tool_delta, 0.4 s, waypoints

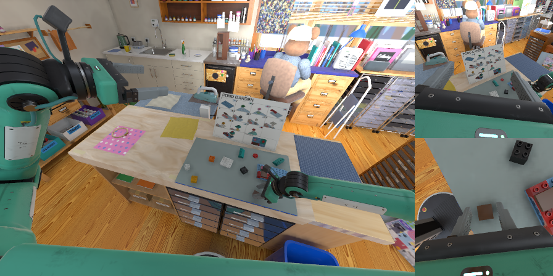R 238 654 298, -39 88 27, 57 0 82, 48. L -145 144 357, 69 26 68, 66 17 -73, 110. Base. Camera 696, 0 70 71, 100 0 0

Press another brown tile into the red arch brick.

R492500516500500500500 L500500500 B500500500
